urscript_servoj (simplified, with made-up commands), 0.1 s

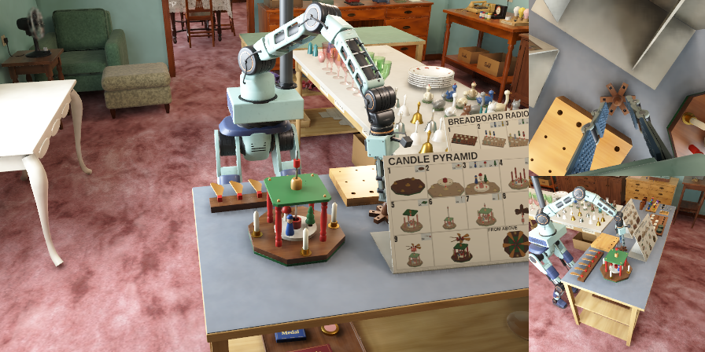R joints -34 56 -17 71 24 47 -35, 625 288 91, 12 12 -99, 71 -71 0, 40. Torso joints 358. Base. Camera 1824 -276 794, -88 14 -45, 17 99 -2
servoj([-0.5923, 0.9712, -0.2941, 1.2449, 0.4140, 0.8247, -0.6079])
rq_move(180)
set_torso([0.358])
set_base([0.000, 0.000, 0.0000])

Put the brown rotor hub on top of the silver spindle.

servoj([-0.5883, 0.9943, -0.2865, 1.2393, 0.4167, 0.8062, -0.6099])
set_base([0.000, 0.000, 0.0001])
